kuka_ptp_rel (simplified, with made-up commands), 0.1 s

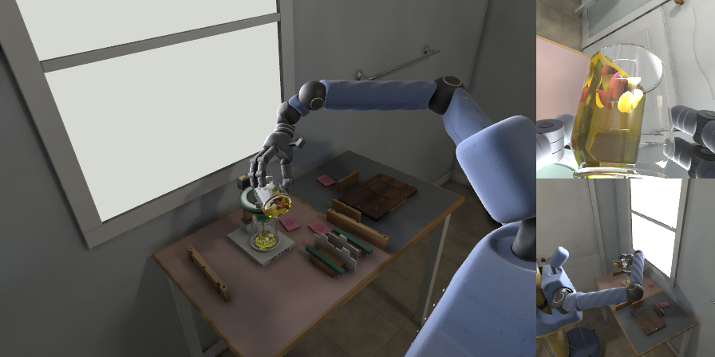R joints 109 32 -93 98 -41 61 92, 656 111 290, -52 67 -52, 7 65 76, 76, tips 0 -52 177, 15 46 178, -15 47 178. Torso joints 462. Base. Camera -103 580 880, 72 -44 -53, -56 -83 -7

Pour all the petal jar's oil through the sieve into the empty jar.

PTP_REL {A1 -0.65, A2 -0.01, A3 0.44, A4 -0.33, A5 0.09, A6 0.57, A7 0.58}
GRIP(61.6)
